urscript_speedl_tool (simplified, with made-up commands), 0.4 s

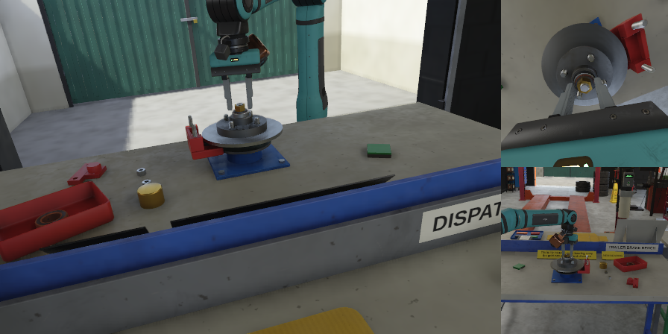R -45 225 851, 0 100 0, -100 0 2, 37. Camera 371, -3 42 91, 100 8 0

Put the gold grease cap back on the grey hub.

speedl(in_tool([0.047, 0.047, -0.098, 0.00, 0.00, -0.25]), a=5)
rq_move(155)
